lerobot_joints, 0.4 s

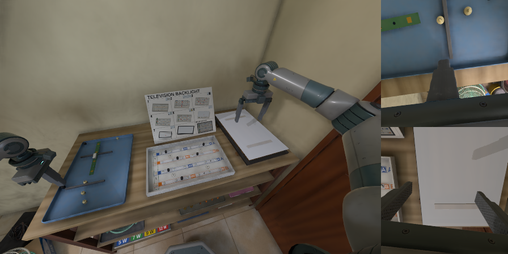R joints 85 52 -75 84 -94 100 -149, 660 -414 174, 0 0 -100, 0 -100 0, 128. L joints 66 80 -77 107 83 -81 -56, 484 532 41, 0 0 -100, -99 -11 0, 0. Torso joints 677. Base. Camera 139 -11 610, 75 -10 -66, -14 -99 0
{"right_j1.pos": 85.1, "right_j2.pos": 52.3, "right_j3.pos": -75.3, "right_j4.pos": 84.5, "right_j5.pos": -94.1, "right_j6.pos": 100.4, "right_j7.pos": -148.6, "right_grip.pos": 100, "left_j1.pos": 66.3, "left_j2.pos": 80.0, "left_j3.pos": -76.9, "left_j4.pos": 107.3, "left_j5.pos": 83.0, "left_j6.pos": -81.3, "left_j7.pos": -56.1, "left_grip.pos": 0, "t1.pos": 677.2, "forward.pos": 0.0, "left.pos": 0.0, "turn_left.pos": 0.0}

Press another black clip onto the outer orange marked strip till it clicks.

{"right_j1.pos": 85.1, "right_j2.pos": 52.3, "right_j3.pos": -75.3, "right_j4.pos": 84.5, "right_j5.pos": -94.1, "right_j6.pos": 100.4, "right_j7.pos": -148.6, "right_grip.pos": 100, "left_j1.pos": 65.4, "left_j2.pos": 79.8, "left_j3.pos": -77.3, "left_j4.pos": 106.9, "left_j5.pos": 82.5, "left_j6.pos": -80.1, "left_j7.pos": -56.2, "left_grip.pos": 0, "t1.pos": 677.2, "forward.pos": 0.0, "left.pos": 0.0, "turn_left.pos": 0.0}
